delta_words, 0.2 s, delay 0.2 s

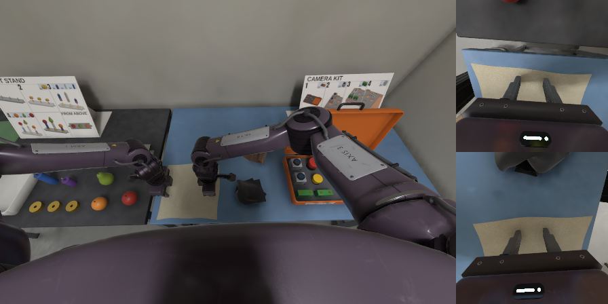R -70 705 241, 0 100 0, 1 0 -100, 45. L -267 707 240, 0 100 0, 0 0 100, 47. Base. Head -3 58. Camera 725, 0 85 52, 100 0 0

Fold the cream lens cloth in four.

R down 9 near 1 tipaway 0 L down 7 tipaway 0 close 3 B500500500 E500500
